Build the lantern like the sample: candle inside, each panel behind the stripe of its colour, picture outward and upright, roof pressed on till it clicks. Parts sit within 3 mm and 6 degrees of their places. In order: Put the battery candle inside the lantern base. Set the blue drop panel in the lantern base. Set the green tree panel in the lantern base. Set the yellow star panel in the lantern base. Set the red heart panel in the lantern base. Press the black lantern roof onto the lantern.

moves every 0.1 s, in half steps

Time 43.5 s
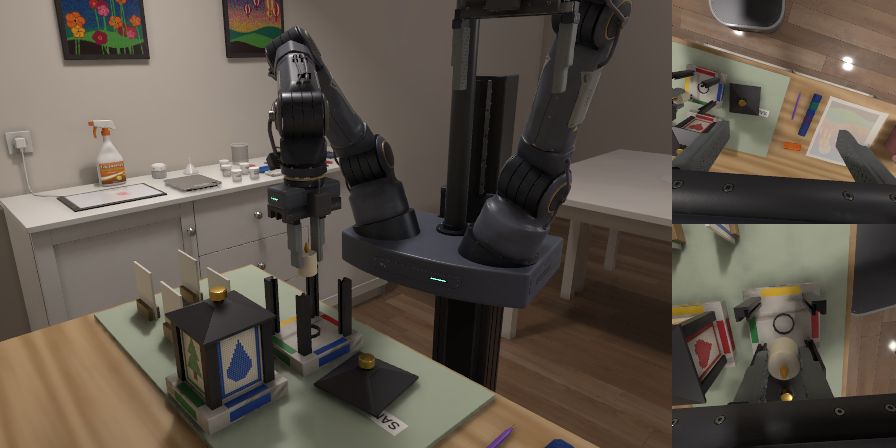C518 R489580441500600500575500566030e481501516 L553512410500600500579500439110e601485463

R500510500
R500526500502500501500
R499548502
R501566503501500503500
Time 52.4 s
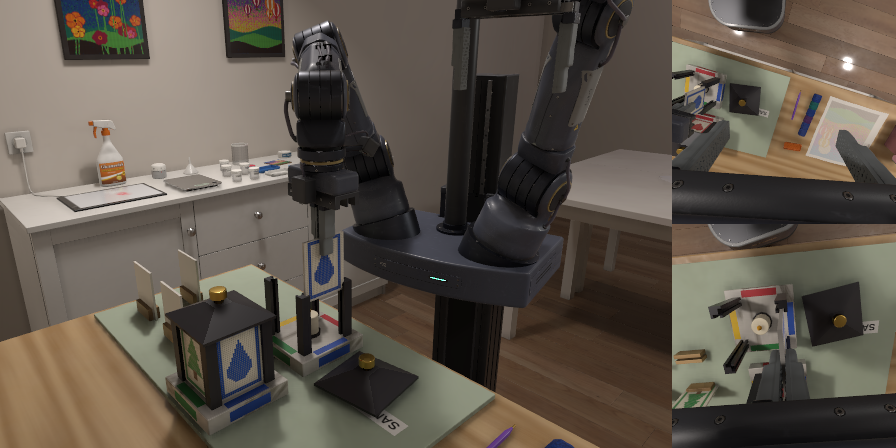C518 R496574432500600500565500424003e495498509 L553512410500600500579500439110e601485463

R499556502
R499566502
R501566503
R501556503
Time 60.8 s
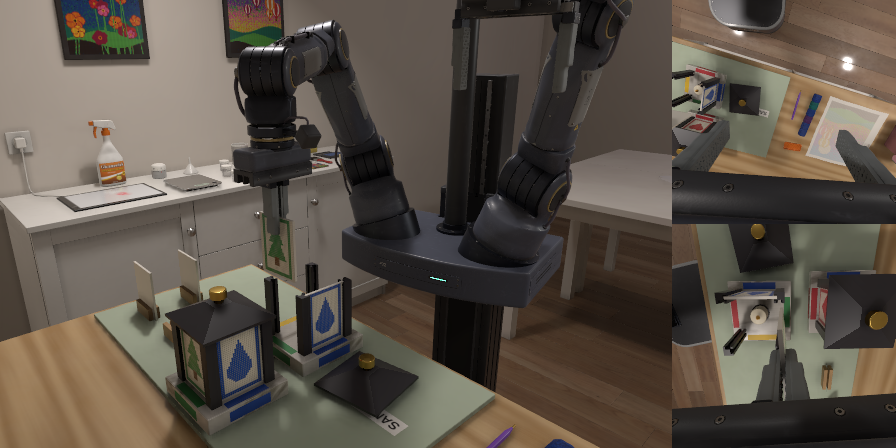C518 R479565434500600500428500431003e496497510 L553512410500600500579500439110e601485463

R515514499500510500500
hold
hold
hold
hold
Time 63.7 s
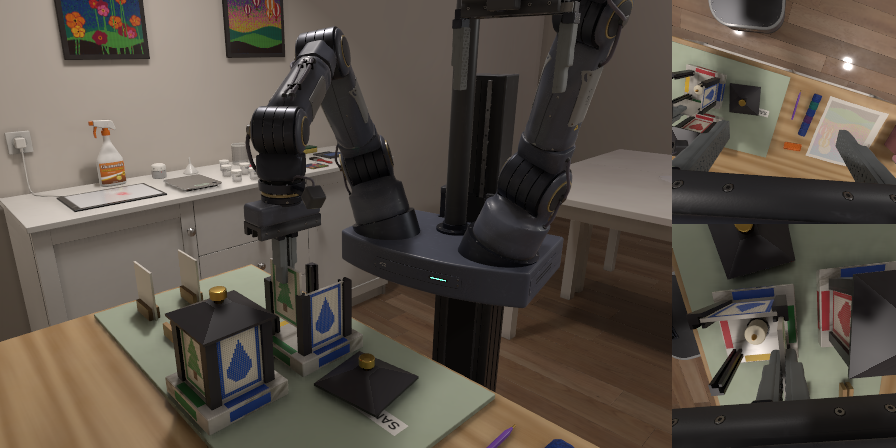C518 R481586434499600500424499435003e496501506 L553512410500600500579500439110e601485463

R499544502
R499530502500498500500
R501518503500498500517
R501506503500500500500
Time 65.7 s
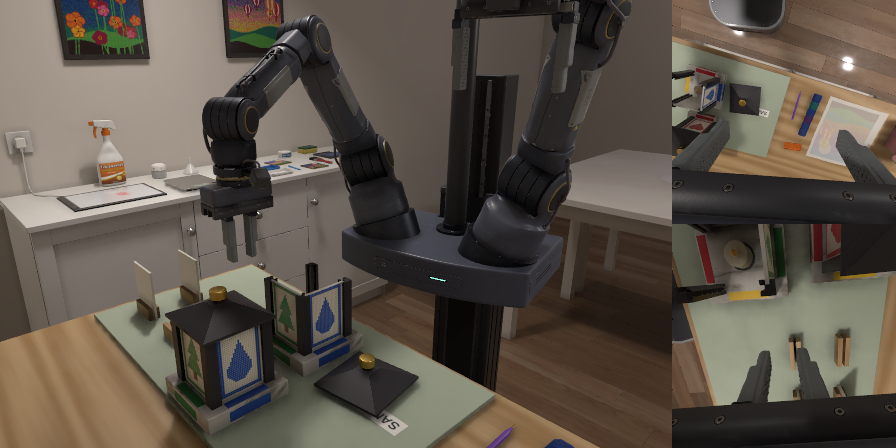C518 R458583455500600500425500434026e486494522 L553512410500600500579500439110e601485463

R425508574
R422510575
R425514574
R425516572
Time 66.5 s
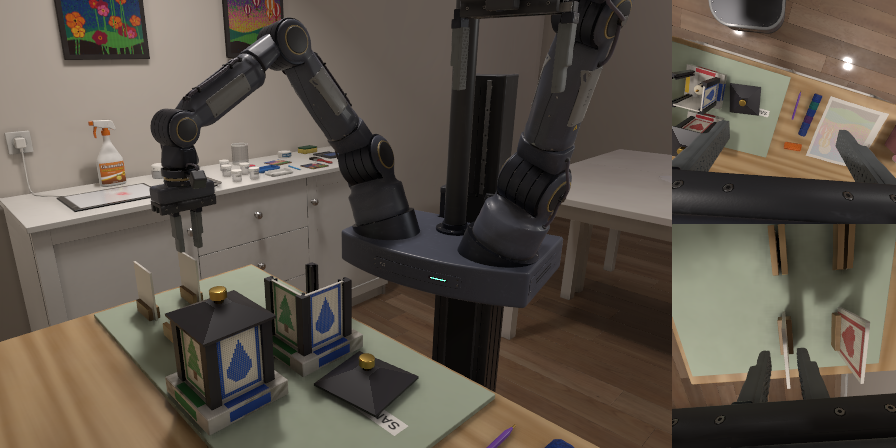C518 R428590484501600500425500434026e475495536 L553512410500600500579500439110e601485463

R489506513
hold
hold
hold
R502500501
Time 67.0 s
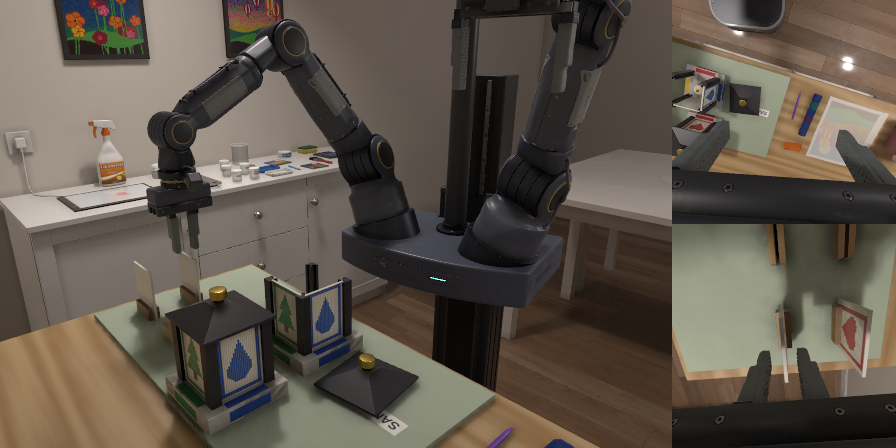C518 R426591486500600500425500434026e474495536 L553512410500600500579500439110e601485463

hold
R502506501
R502516501
R502530501
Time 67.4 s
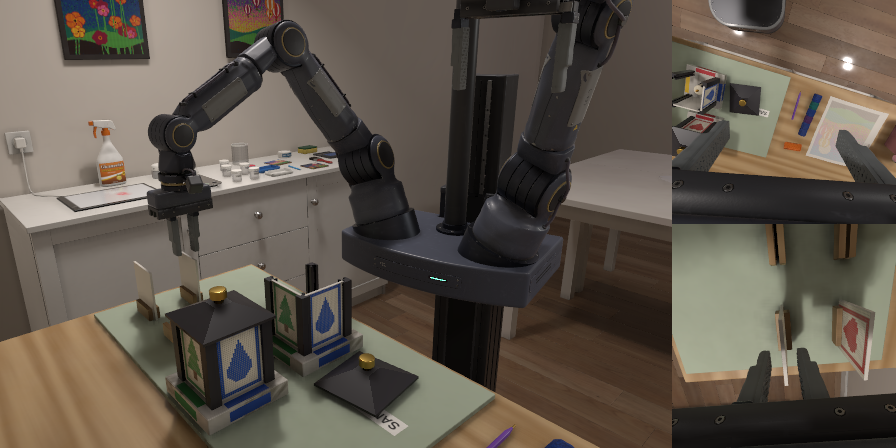C518 R426593486500600500425500434026e474496535 L553512410500600500579500439110e601485463

R501538503499502502474
R501534503
R501522503500500500500
R502510501
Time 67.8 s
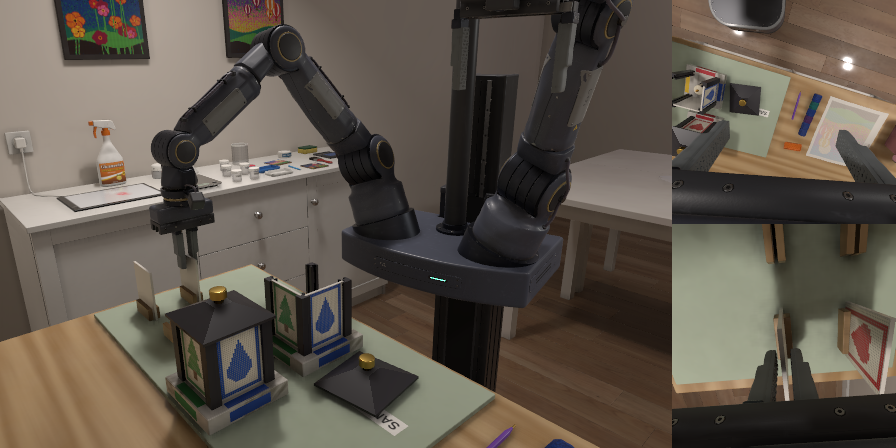C518 R426600486500600500424500435006e472498533 L553512410500600500579500439110e601485463

R502502501
hold
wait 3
R502486501
R502472501
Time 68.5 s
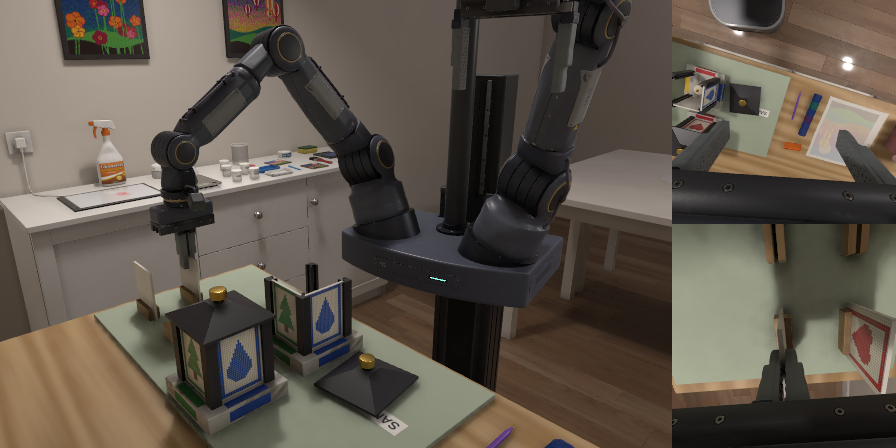C518 R426600486500600500424500435003e472498533 L553512410500600500579500439110e601485463

R502460501
R504456500
R519460490500494500500
R536464479500484500500
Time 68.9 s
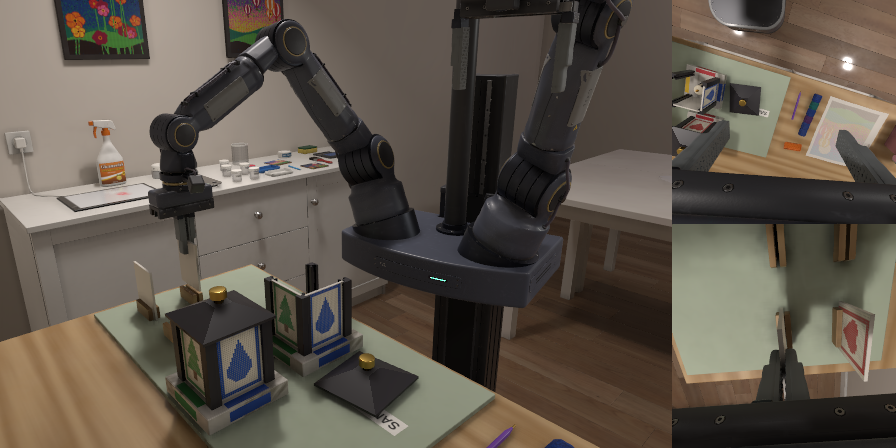C518 R427592485500600500424500435003e475495535 L553512410500600500579500439110e601485463

R553456467500464500500e515486510
R564446460500444500500
R570438456500434500500
R573440455500432500500
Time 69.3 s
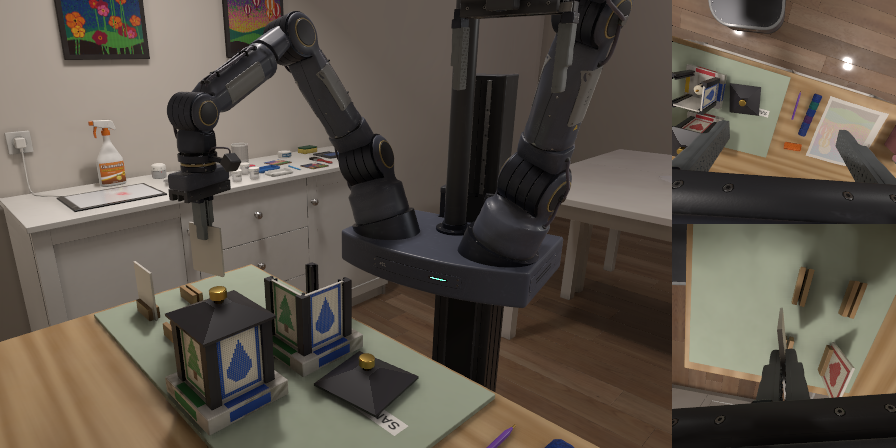C518 R441580476500600500454500411003e479491538 L553512410500600500579500439110e601485463

R574440453500430500500
R574446453501432498500
R577450450501432498500
R579456451500432500500
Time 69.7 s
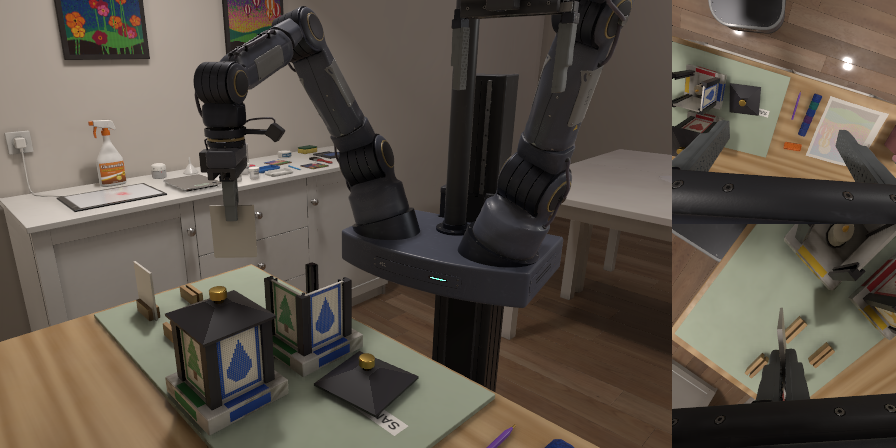C518 R457568465500600500506500400003e483490536 L553512410500600500579500439110e601485463

R581464452498432499500
R583474450498432499500
R579494449500438500500
R571514454500450500500
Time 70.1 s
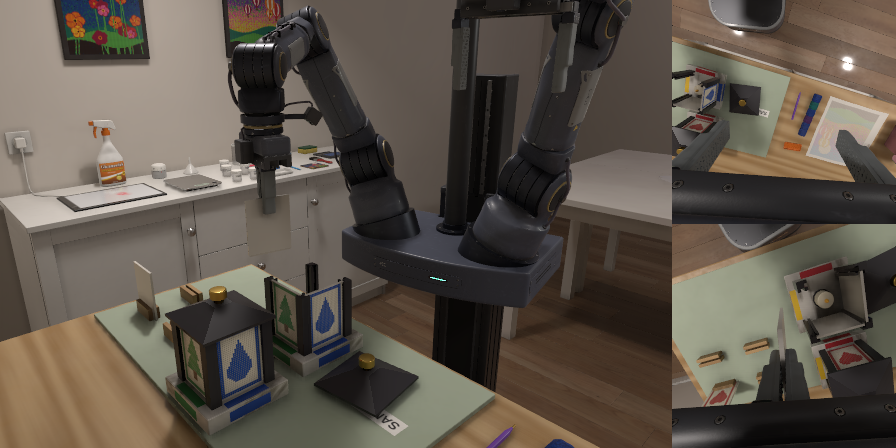C518 R474563454500600500553500415003e486491530 L553512410500600500579500439110e601485463

R553520469500468500500
R530518484500486500500
R512510496
hold
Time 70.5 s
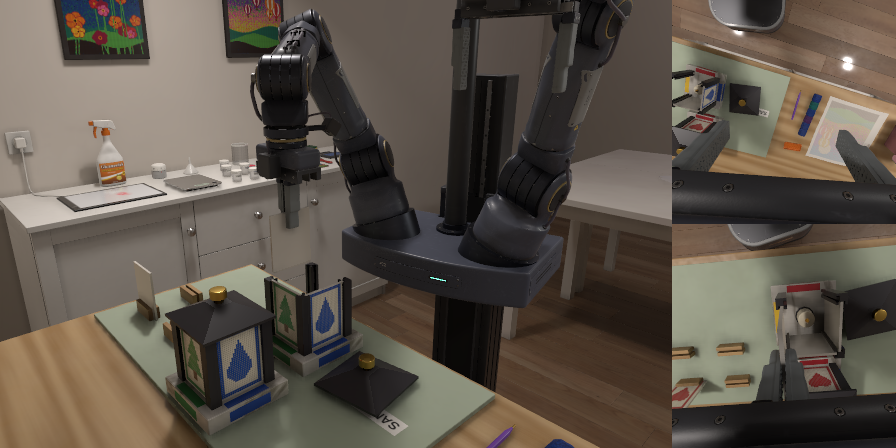C518 R482567448500600500566501425003e487492525 L553512410500600500579500439110e601485463

R499498502
hold
R499500502
R499502502498502499500
R499506504
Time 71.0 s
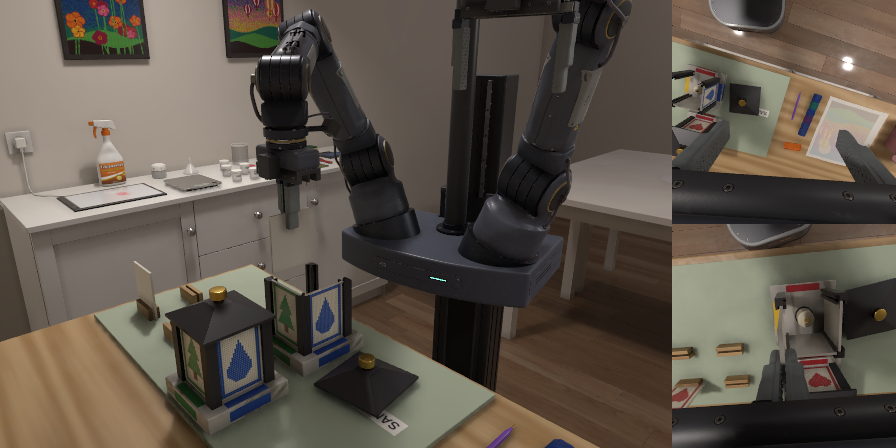C518 R482568448500600500565500424003e487492525 L553512410500600500579500439110e601485463

R499508504
R499508502
R499508502
R501508503
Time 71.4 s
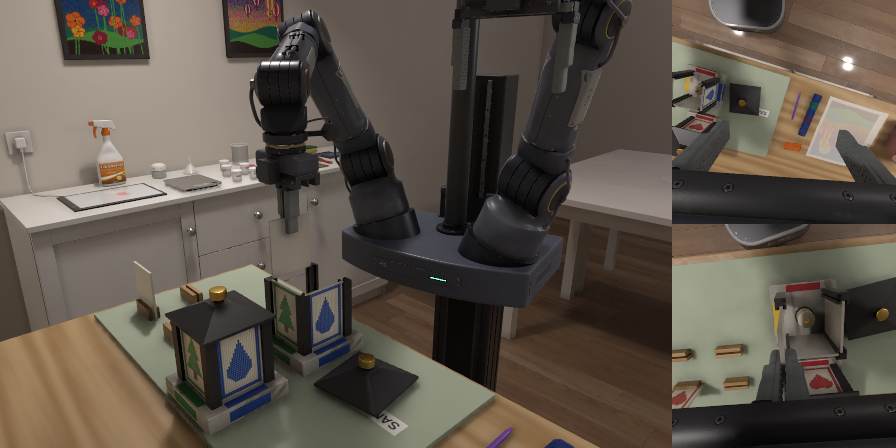C518 R482570448500600500565500424003e486493525 L553512410500600500579500439110e601485463

R501504503
hold
hold
R501510503499500502500
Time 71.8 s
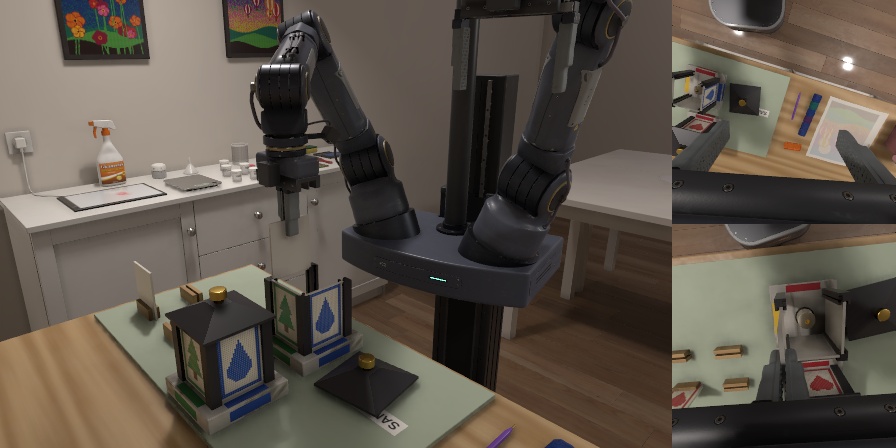C518 R482570448500600500565500424003e486493525 L553512410500600500579500439110e601485463

R501522503
R501540503
R499554502
R499564504
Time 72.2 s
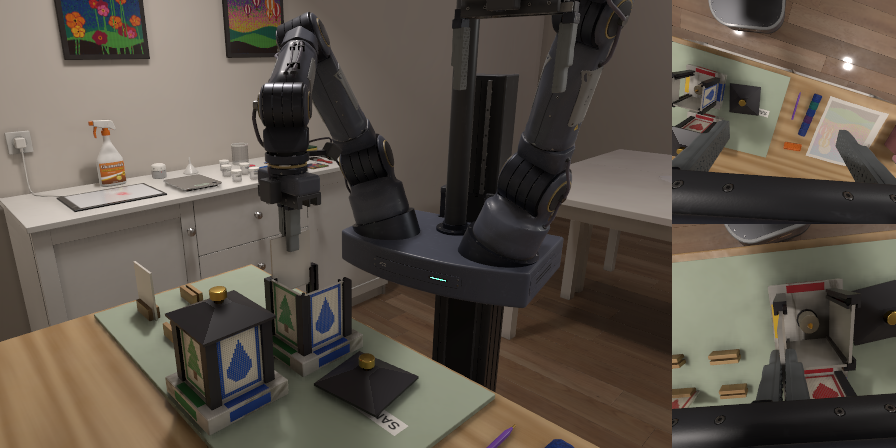C518 R482579448499600500565500424003e486494523 L553512410500600500579500439110e601485463

R501566503499498502500
R501556503
R501544503
R499528502
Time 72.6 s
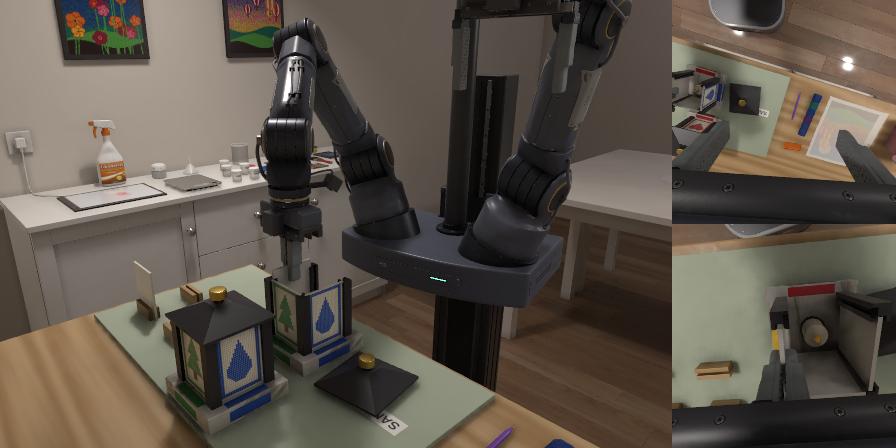C518 R482592449499600499566500425003e485497519 L553512410500600500579500439110e601485463

R499518502500500500517
hold
hold
R501500503
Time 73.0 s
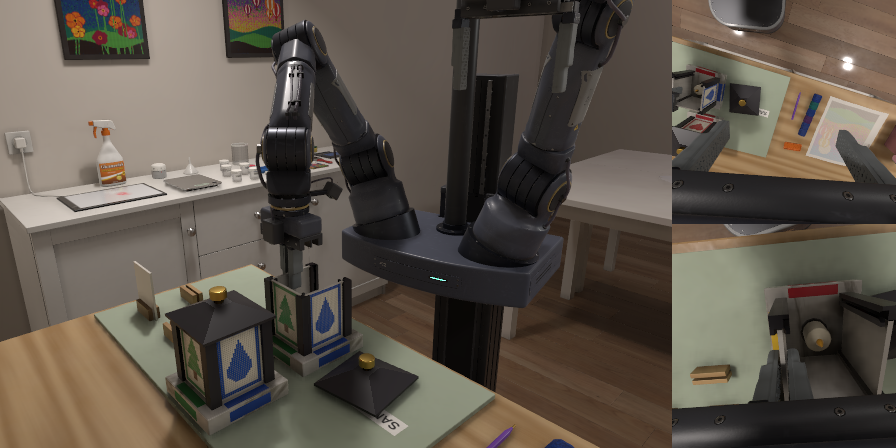C518 R482594449499600500566501425014e484498518 L553512410500600500579500439110e601485463

R501500503
R501498503498500499500
hold
hold
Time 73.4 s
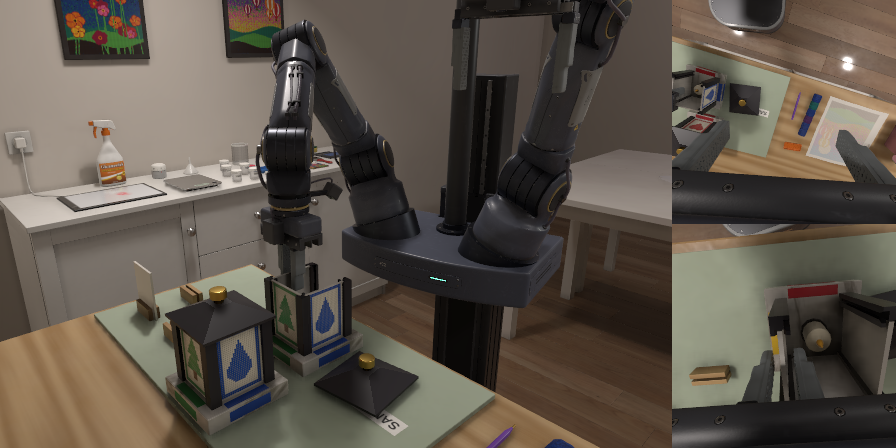C518 R482594449499600499566500425020e484498518 L553512410500600500579500439110e601485463

hold
R499484502
R499466504503500499506e495498509
R492446505503498499500
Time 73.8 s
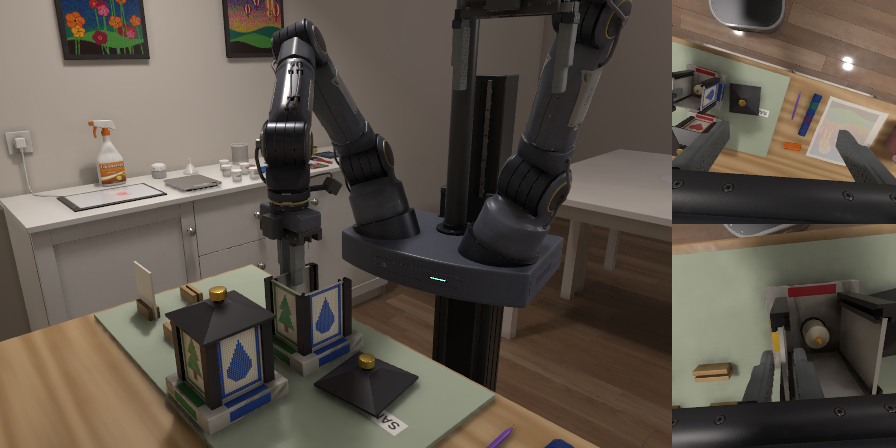C518 R482591449499600499566500425020e484497519 L553512410500600500579500439110e601485463

R475440510501490498500
R443454519501468498500
R412478528500448500500
R396496531500436500500
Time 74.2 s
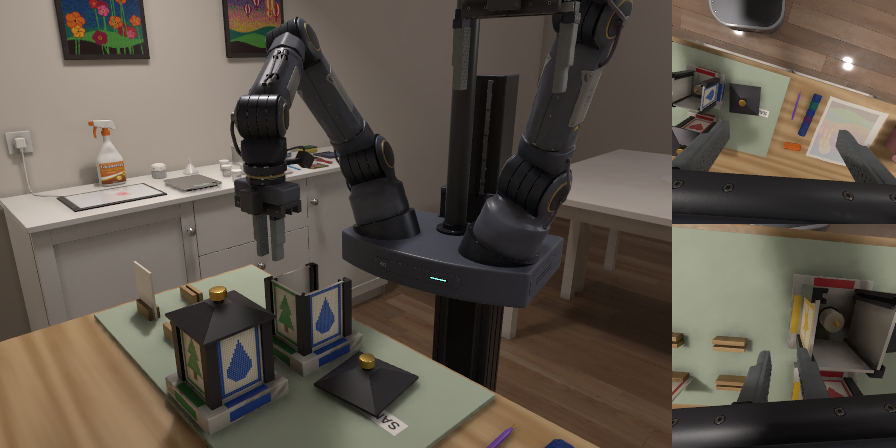C518 R470582452500600500581500441026e479496526 L553512410500600500579500439110e601485463

R395504533500430500500
R398510532500428500500
R397512533500428500500
R400514532500430500500
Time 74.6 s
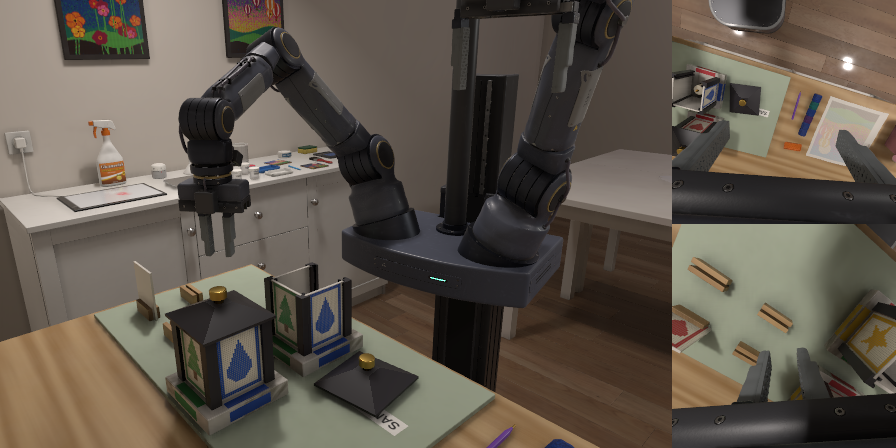C518 R447584459501600500599499490026e469501531 L553512410500600500579500439110e601485463

R400516532499430502500
R400518532499430502500
R401518530499430502500
R403520529500436500500
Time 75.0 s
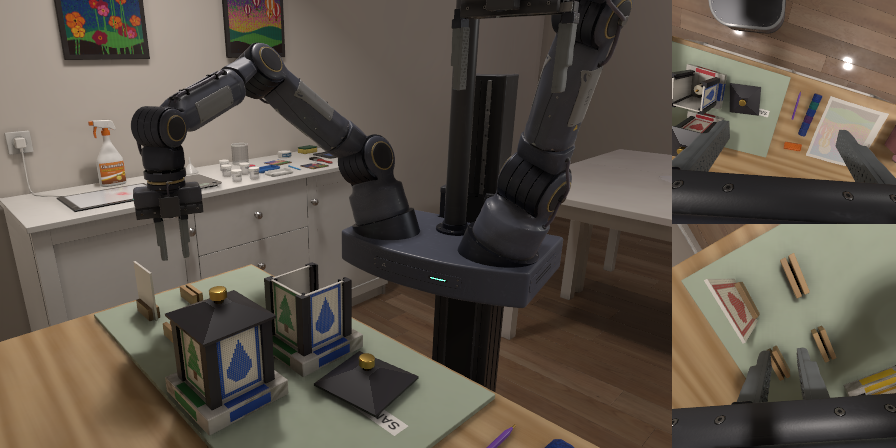C518 R425588466500600500591500541026e460509534 L553512410500600500579500439110e601485463

R410520528500444500500
R436514521499466502500
R460508515499484502500
R483502506
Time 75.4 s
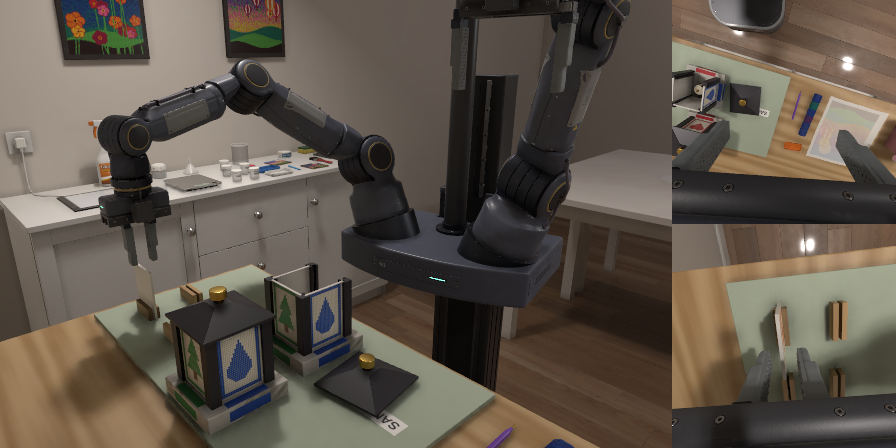C518 R410591471500600500576500565026e454516534 L553512410500600500579500439110e601485463

hold
hold
hold
hold
hold
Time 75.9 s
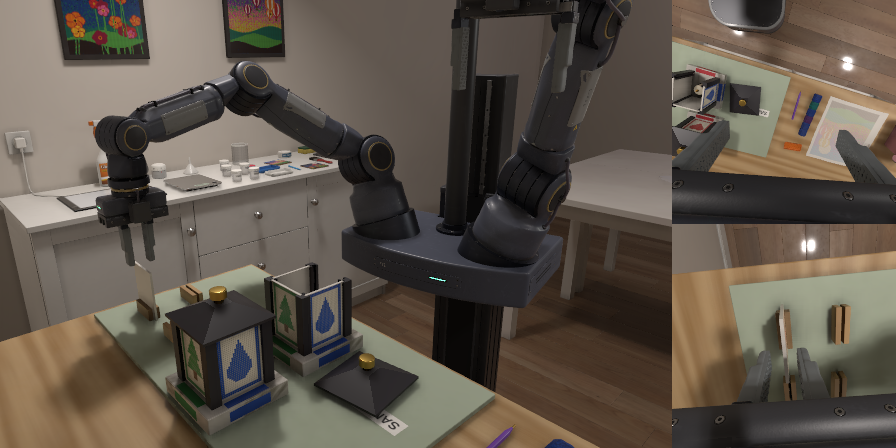C518 R409591471500600500576500565026e454517534 L553512410500600500579500439110e601485463

hold
R504498500
hold
hold
hold
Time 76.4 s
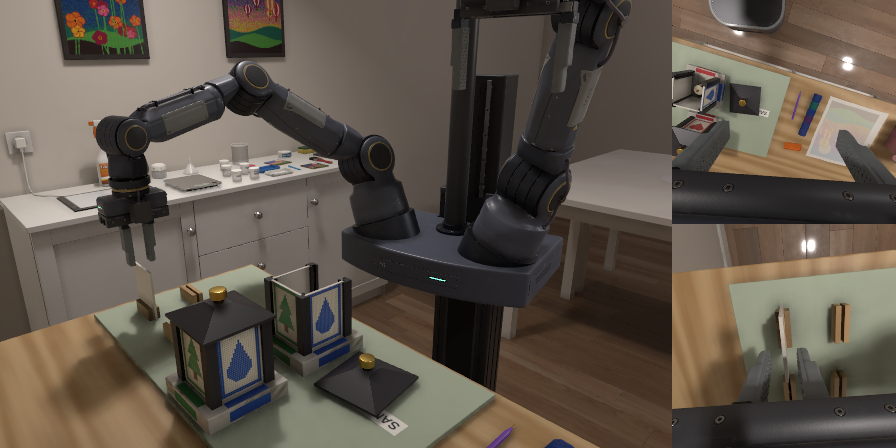C518 R410591471500600500576500565026e454517534 L553512410500600500579500439110e601485463

R501506503
R500516504
R500530504
R501538503500498500474
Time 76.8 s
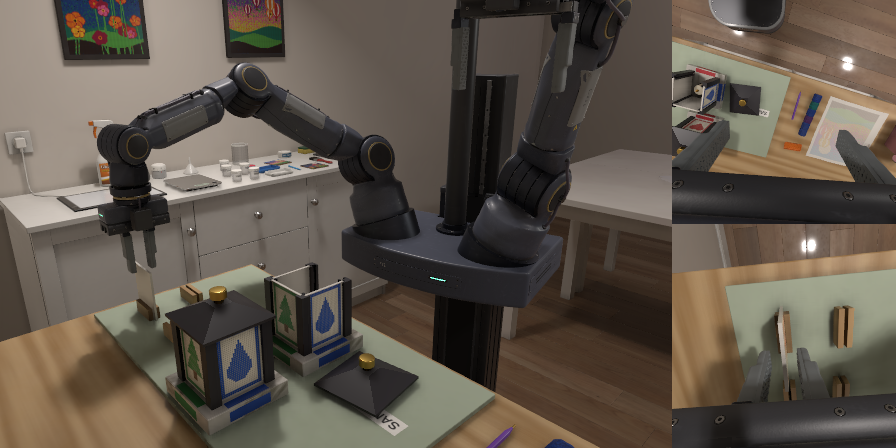C518 R409596471500600500576500565026e453518534 L553512410500600500579500439110e601485463

R502534501
R502520501
R502510501
hold
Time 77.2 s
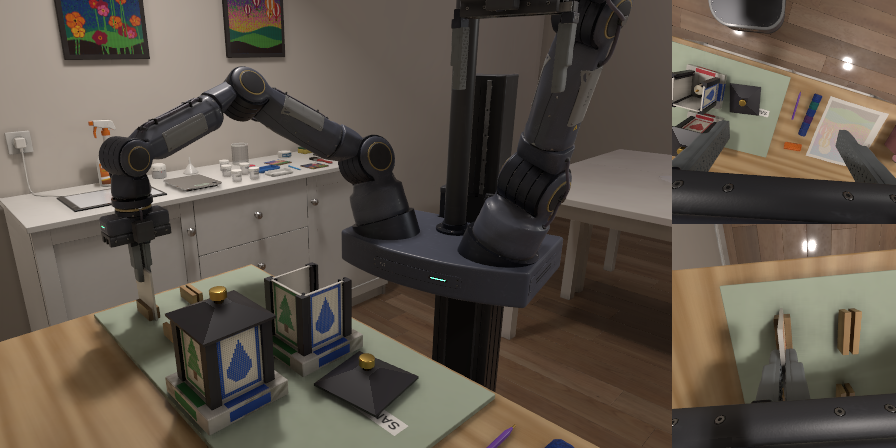C518 R409600471500600500575500566003e452519533 L553512410500600500579500439110e601485463

hold
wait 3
R501486503
R502470501
R509446499e505486508
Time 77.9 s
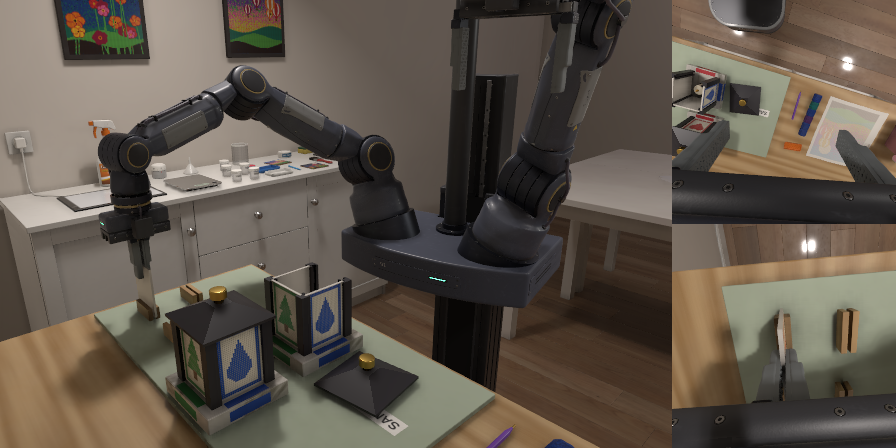C518 R409598471500600500576500566003e453519533 L553512410500600500579500439110e601485463

R519432496e513478511
R544428491
R570432484
R587438480
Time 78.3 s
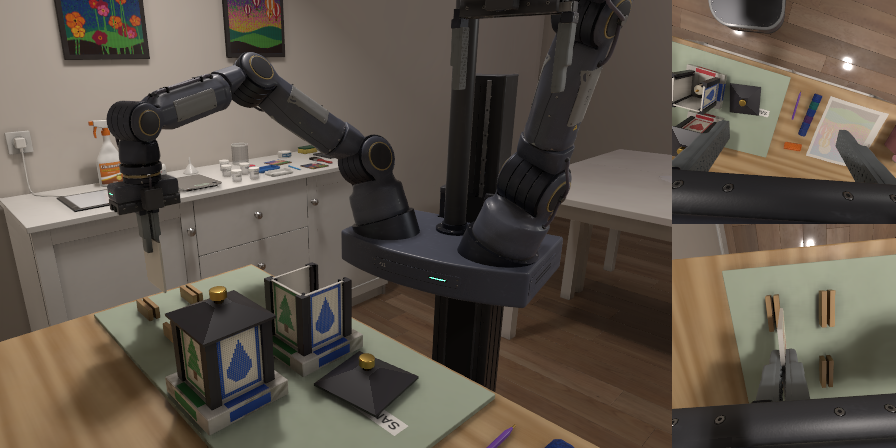C518 R418583469500600500576500566003e457511536 L553512410500600500579500439110e601485463

R592444477
R597450477
R596454479
R597458477
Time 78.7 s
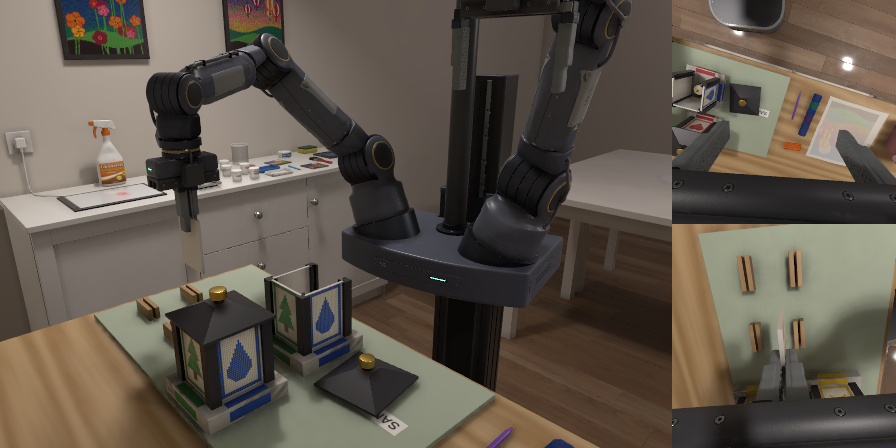C518 R438572463500600500576500566003e465502536 L553512410500600500579500439110e601485463

R599462476
R601466477
R600470478
R601474477
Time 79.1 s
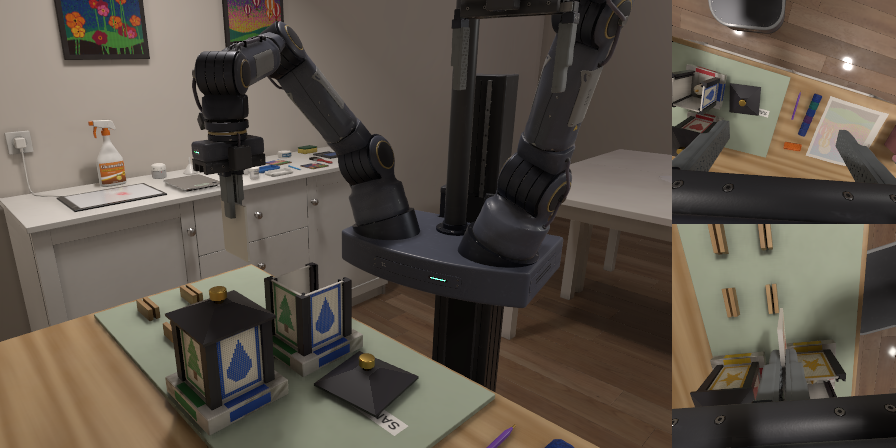C518 R460565458500600500576500566003e472497535 L553512410500600500579500439110e601485463

R604480475
R604490475
R604498475
R599510476
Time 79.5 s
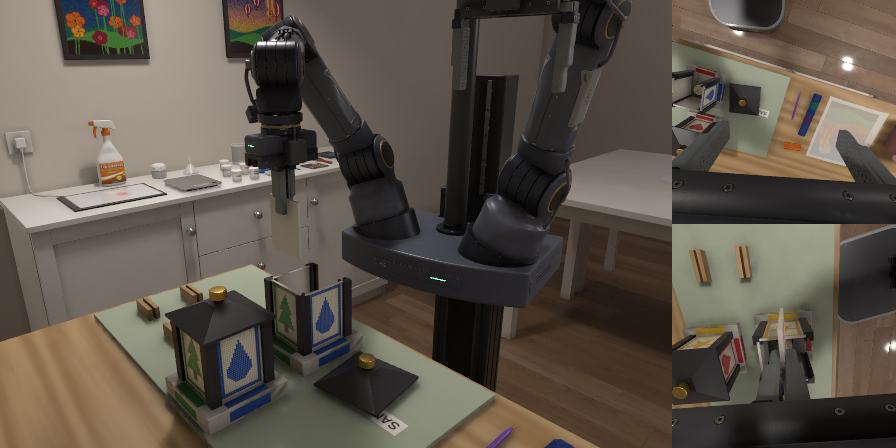C518 R482563451500600500576500566003e479495529 L553512410500600500579500439110e601485463

R587518480
R561520487e509508476
R537516493
R513510499
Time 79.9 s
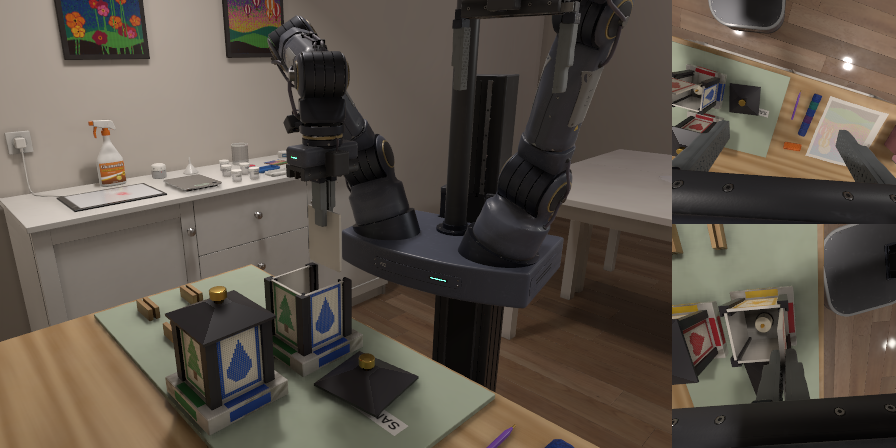C518 R496566448500600500576500566003e482496524 L553512410500600500579500439110e601485463

R504502501
hold
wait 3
R499498504
hold
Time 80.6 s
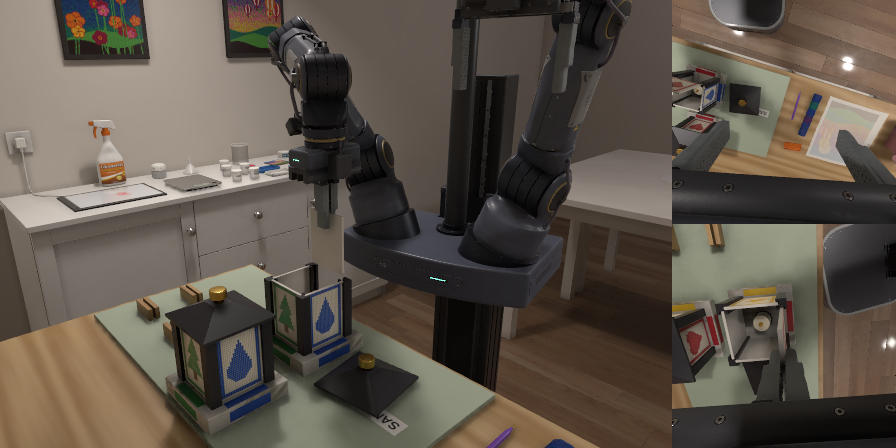C518 R497567448500600500576500566003e482496524 L553512410500600500579500439110e601485463

hold
hold
R499500502499502502500
R499504502
R501506503
